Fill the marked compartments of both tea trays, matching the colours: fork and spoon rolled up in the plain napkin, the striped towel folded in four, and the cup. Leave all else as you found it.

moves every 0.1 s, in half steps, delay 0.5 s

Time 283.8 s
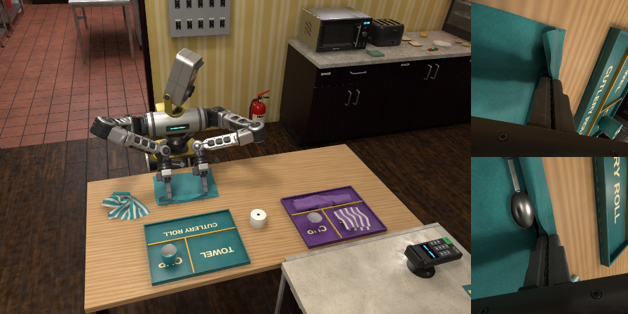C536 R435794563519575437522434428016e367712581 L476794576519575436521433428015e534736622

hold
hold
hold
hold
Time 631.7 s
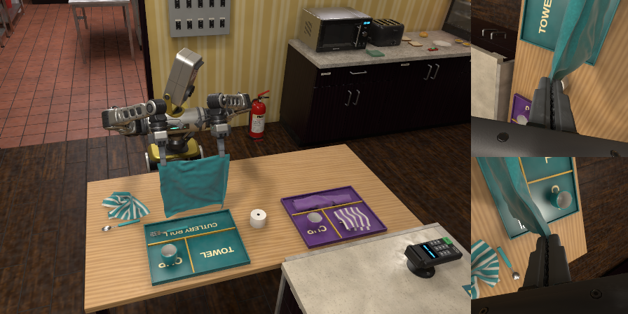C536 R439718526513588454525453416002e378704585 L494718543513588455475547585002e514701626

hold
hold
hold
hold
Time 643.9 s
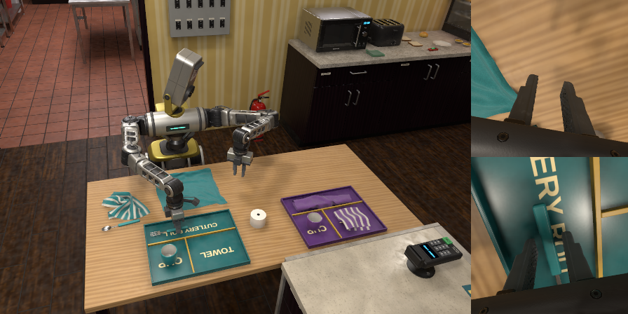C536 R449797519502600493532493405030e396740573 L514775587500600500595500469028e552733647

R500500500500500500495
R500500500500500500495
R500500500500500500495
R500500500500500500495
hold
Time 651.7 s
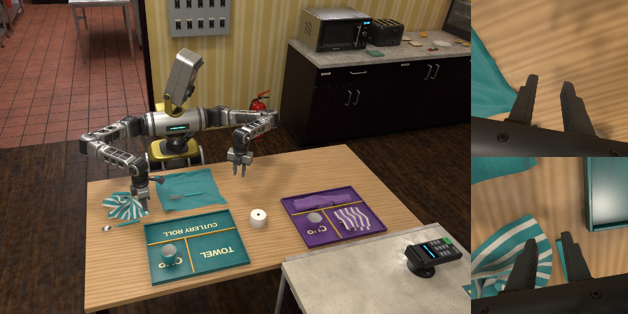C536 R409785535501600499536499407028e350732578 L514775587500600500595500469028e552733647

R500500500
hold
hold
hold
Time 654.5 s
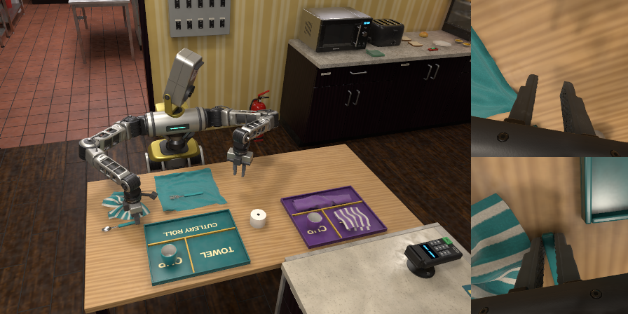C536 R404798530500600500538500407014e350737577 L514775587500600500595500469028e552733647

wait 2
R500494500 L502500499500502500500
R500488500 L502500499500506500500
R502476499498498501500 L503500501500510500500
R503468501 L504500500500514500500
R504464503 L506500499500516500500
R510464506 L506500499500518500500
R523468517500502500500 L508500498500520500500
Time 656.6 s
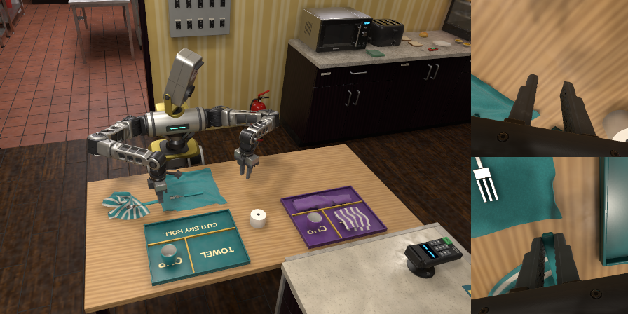C536 R433782552500600500533500406013e363728575 L523775585500600500566500425028e553734649

R562514550 L508500493500516500500
R560516549 L506500494500518500500
R560516549502502499500 L506500494500518500500
R560516549 L506500494500516500500
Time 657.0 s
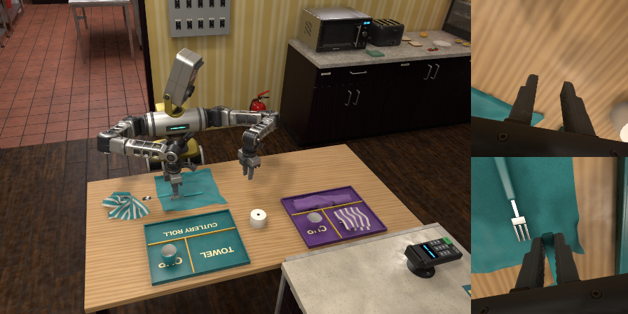C536 R447783563499600499532500405013e375726574 L525775584500600500553500415028e553734648

R561516548 L506500494500516500500
R559516547499502498500 L506500494500516500500
R552514544 L506500494500516500500
R538510531 L504500495500512500500
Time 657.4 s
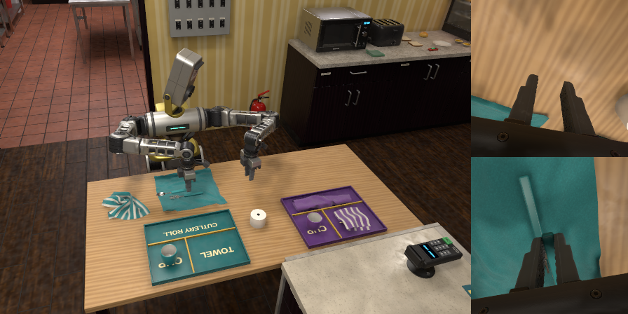C536 R461786574499600500530500405013e387726574 L526775582500600500542500409028e553735648

R525506520500500500500 L503500496500508500500
R512502509
hold
R500500500
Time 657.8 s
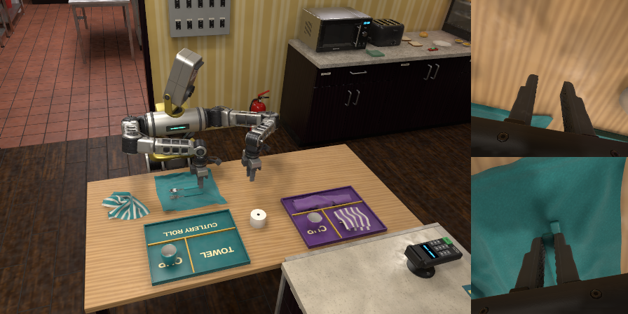C536 R471789583500600500529500404013e400727577 L528775581500600501532501405028e552735647

hold
hold
R500504500
R502508499
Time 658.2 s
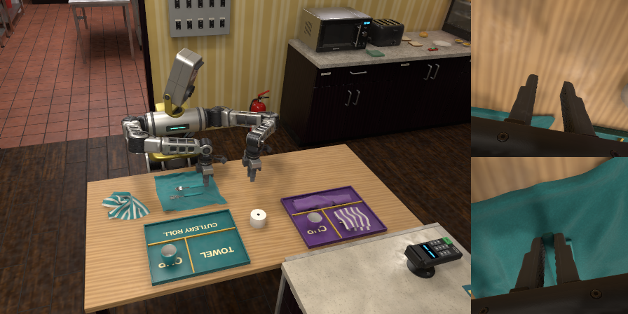C536 R475790586500600500529500404013e404728578 L528775581500600501529501404028e552735647

R503516501
R503522501
R503524501500502500500
R503524501e504506500
R503518501e503502501
R500512500
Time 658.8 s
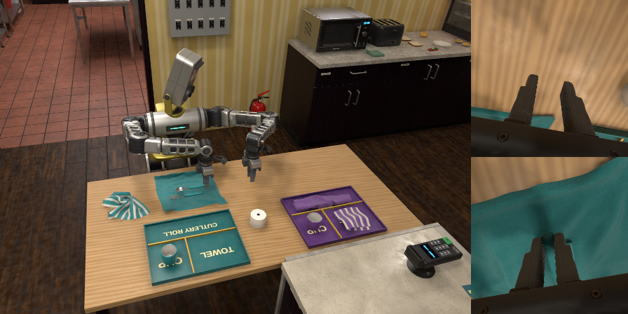C536 R475793586500600500529500404013e404729578 L528775581500600501529501404028e552735647

R500506500
hold
hold
R500500500500500500510
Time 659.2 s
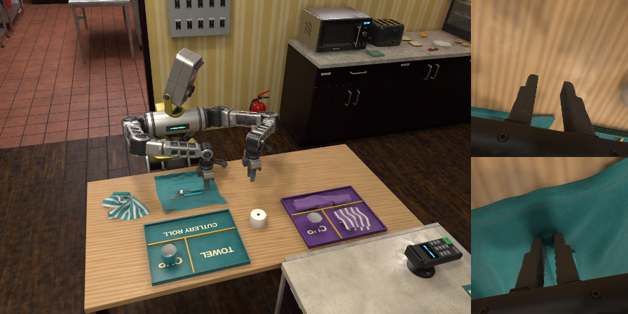C536 R476797586500600500529500404013e405730578 L528775581500600500529501404028e552735647

R500500500500500500508
hold
hold
hold
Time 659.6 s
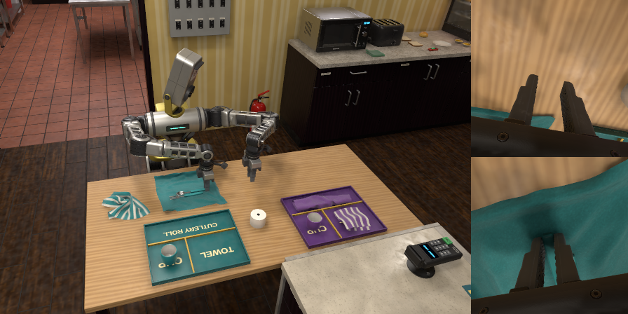C536 R476798586500600500529500404013e405731578 L528775581500600501529501404028e552735647

hold
R500494500
R500486500 L497500499
R499476498 L495500498497500499500
R495468496 L491500496
R483466486502500499500 L483502494
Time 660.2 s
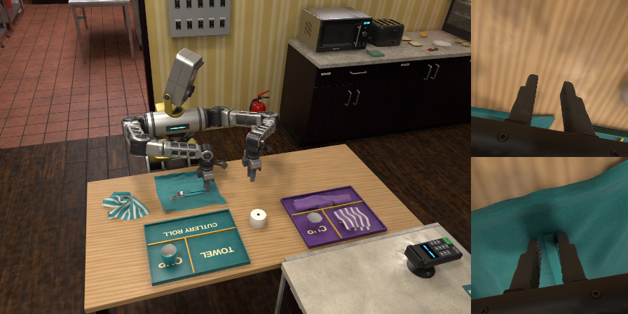C536 R476798586500600500529500404021e405731578 L528775581500600501529501404028e552735647

R470468475 L469504490
R452472460 L454506484e485492474
R442474450 L445508480e481492467
R436478444 L443508479e478492464
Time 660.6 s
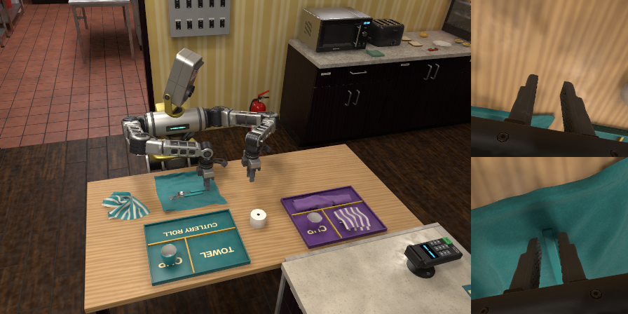C536 R475792586500600500529500404021e404729578 L526775580500600499529499404028e552735647

R437480446 L443508479
R442486450 L441510480
R451492454 L441514480
R460502458 L440518479
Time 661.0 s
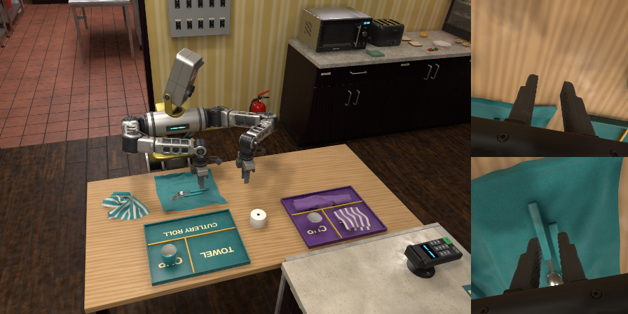C536 R466786578501600500529500404021e394726575 L518776577500600499529499404028e549734641

R467506461 L440520479
R471508464 L438520480
R471510464 L439520481
R473510465 L443520479e464500465
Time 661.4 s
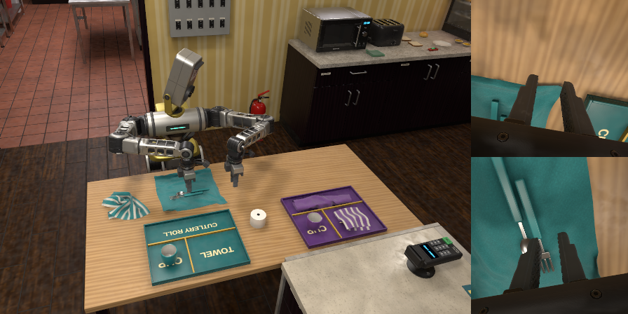C536 R454783567501600500529500404021e382726574 L505779573500600500529499404028e544734633

R475508468500500500507 L448518481e464496468
R480506477 L461514488e474500478
R487504485 L474510494
L489504497
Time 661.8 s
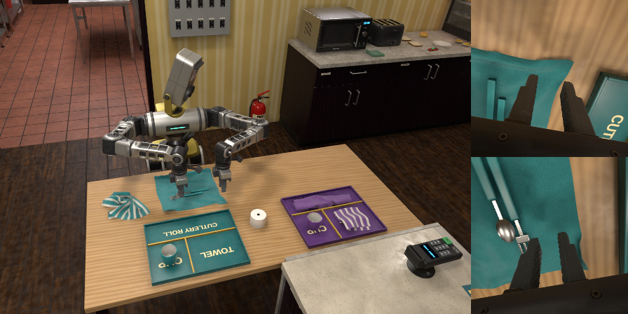C536 R446785557500600501529500404021e376728573 L490784568500600499529499404028e537735624

R499500498 L496500497
hold
hold
hold
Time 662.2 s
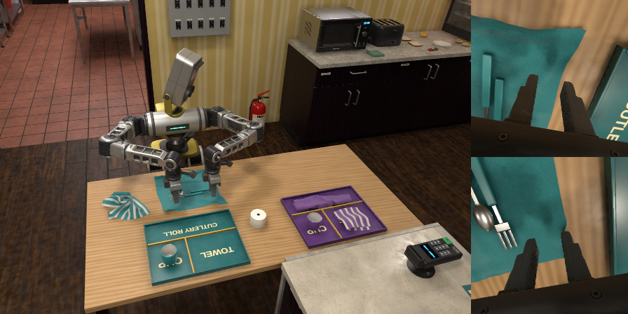C536 R442786553501600501529500404028e373729573 L483786565500600500529499404028e531735619

hold
R500504500 L500504500
R502510499 L500510500
R502518499 L500518500
R502524499498500501500 L500524500
R502530499 L500530500
R504532500 L500534500502500499500
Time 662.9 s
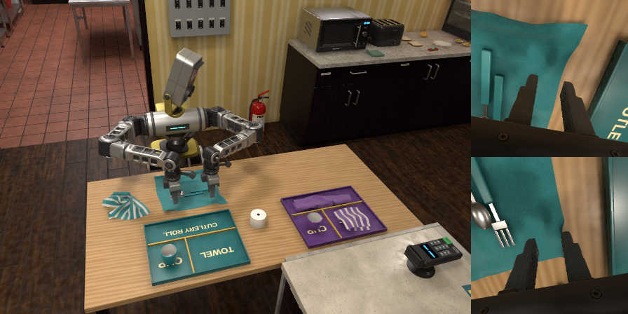C536 R442787553500600500529500404028e373729573 L482787565500600499529499404028e530735619

R504532500 L500532500
R502528499 L500526500
R502520499 L500520500
R502512499 L500512500
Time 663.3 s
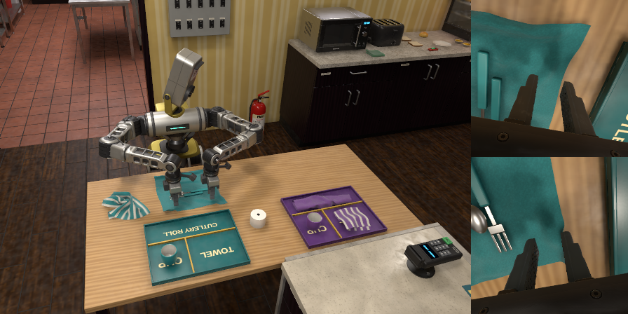C536 R443791553500600500529500404028e374732572 L482791565500600499529499404028e531738619

R500506500 L500506500
L500502500501500502497
R500500500500500500497 L500500500501500502496
R500500500500500500496
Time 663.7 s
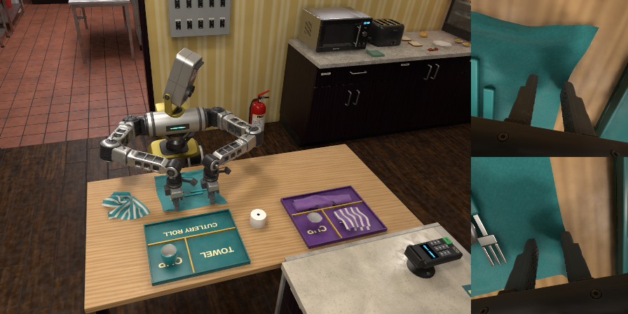C536 R443797552500600500529500404028e374735572 L482797565501600500529500404028e531741618

L500500500500500500503
R500500500500500500503
hold
hold
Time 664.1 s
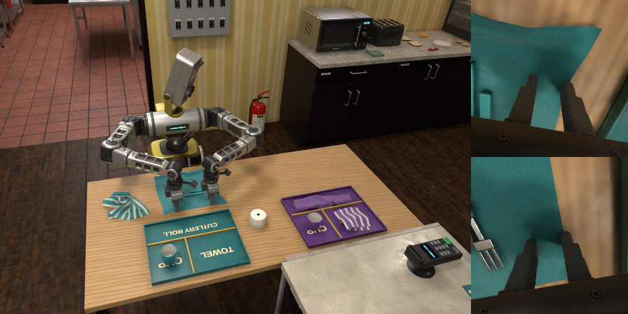C536 R444798552500600500529500404025e374735572 L482798565500600501529501404024e531741618

hold
hold
R500502500 L500502500
R500504500 L500506500
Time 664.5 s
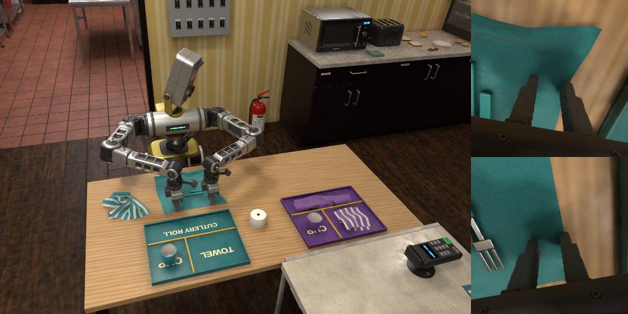C536 R444798552500600500529500404027e374735572 L482798565500600501529501404027e531742618

R500506500 L500508500
R500508500 L500508500
hold
R500508500501500502495 L500508500500500500495
R499506503 L499508503
R497506504500498500495 L500508504502500499495
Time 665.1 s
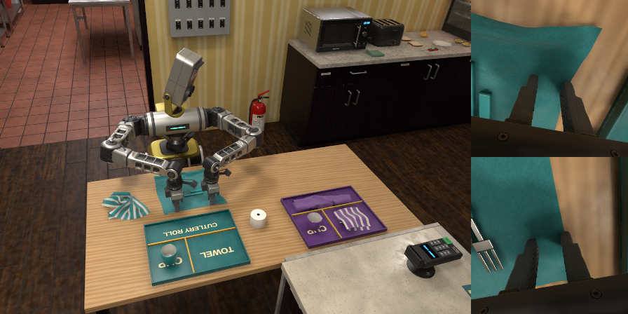C536 R444799552500600500529500404027e374735572 L482799565500600500529500404027e531742618

R498506505 L498506505
R498506505500500500495 L498506505502500499495
R498508505 L499508507
R497506506501500502496 L499508507501500502496
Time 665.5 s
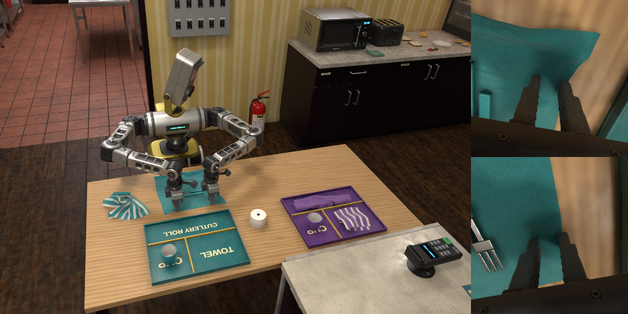C536 R444799553500600500529500404022e375735572 L482799565500600499529499404022e531742618

R497506506 L499508507
R497508504501500502497 L499508507502500499497
R497508506 L499508507
R497508506 L499508507502502499497
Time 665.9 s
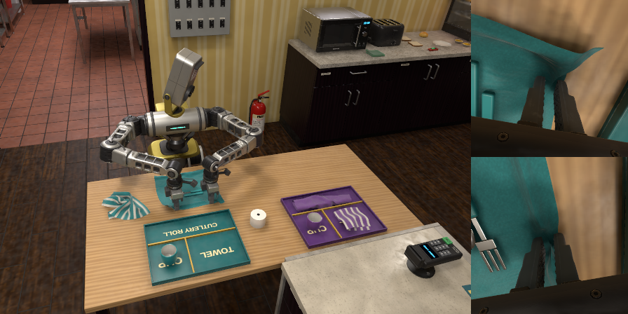C536 R443799553500600499529499404012e374735572 L482799566500600500529500404012e531742618

hold
R497508502502500499497
L501508502503500501504
hold
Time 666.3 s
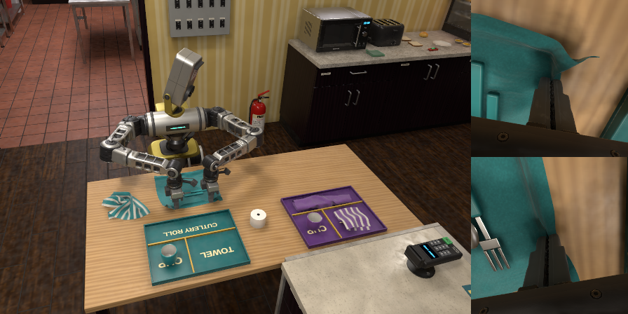C536 R443799555500600499529499404002e374735572 L482799567500600499529499404002e532742619

R498508501501500502504
hold
hold
hold
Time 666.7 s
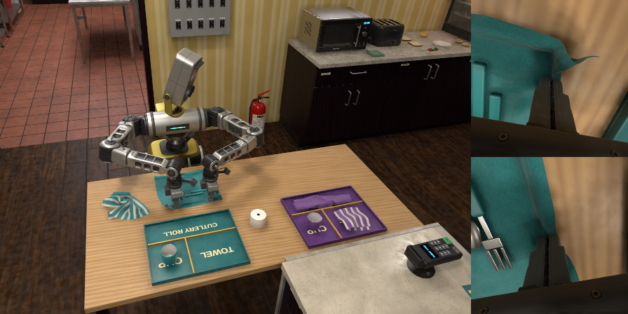C536 R443799555501600499529499404002e373735572 L482799567500600500528500404002e532742619

R498504501 L499504503499500498500
R499500503498500501500 L499500503
R497492504495502498500 L499492503495498498500
R497482504492502498500 L500482504491498496500
R500476504489500497500 L498476505488500495500
R500476509489500497500 L497478506486500496500
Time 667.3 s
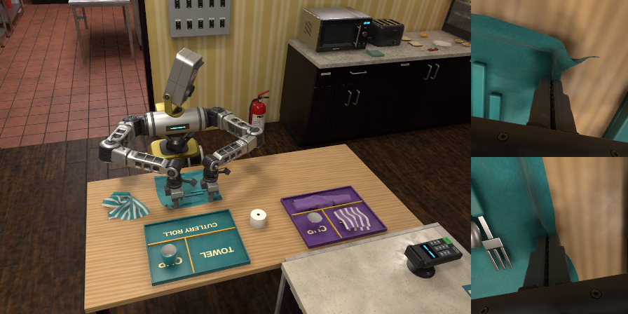C536 R443799555500600499529499404002e373735572 L481799567500600499528499404002e532742619

R498478513488500495500 L497480511486500496500
R497482515485500494500 L495480516486500496500
R495482516484500495500 L494482517485500494500
R495484519485500497500 L493484520484500495500
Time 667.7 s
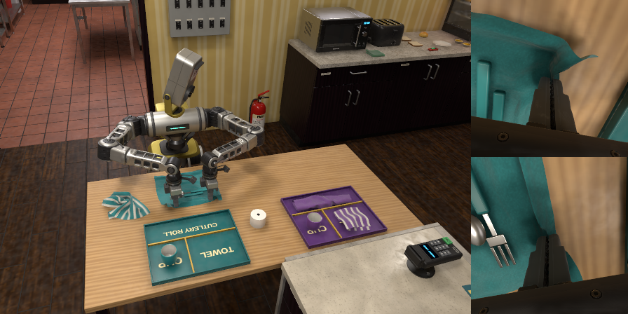C536 R443796556502600493529493404002e371733573 L481795568502600493529493405002e533740620

R494486522484500495500 L494486522484500495500
R494488522484500495500 L494488522484500495500
R492492523484500495500 L494494522485500494500
R492498523484500495500 L494498522485500494500
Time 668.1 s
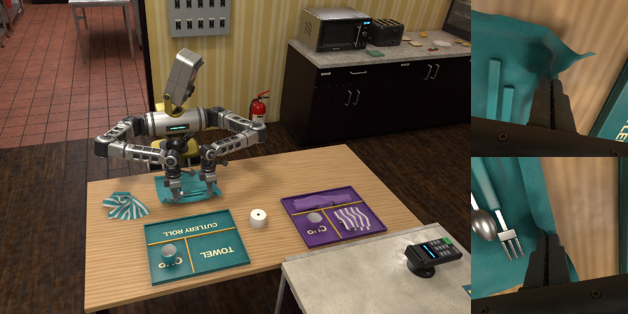C536 R442791559505598483528482406002e368729574 L480791571506598483529482406002e536737623

R493502525486500496500 L493502525484500495500
R493504525486500496500 L493504525485500497500
R493506525484500495500 L493504525486500496500e502492503
R492506523484500495500 L493506525485500494500e497492499
